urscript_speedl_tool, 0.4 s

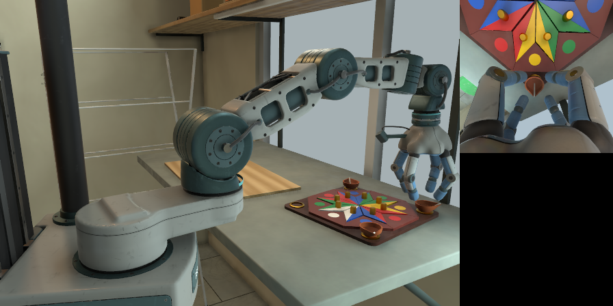R 460 305 858, 5 100 -1, 80 -3 60, 55, tips 0 -37 157, 37 0 157, 0 37 158, -37 0 157. Base. Camera 368, 0 23 97, 100 2 0

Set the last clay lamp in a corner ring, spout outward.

speedl(in_tool([0.205, -0.055, -0.034, -0.02, 0.06, -0.05]), a=5)
rq_move(167)
set_thumb([0.000, 0.000, 0.000])
set_index([0.000, 0.000, 0.000])
set_middle([0.000, 0.000, 0.000])
set_ring([0.000, 0.000, 0.000])
set_base([0.000, 0.000, 0.000])
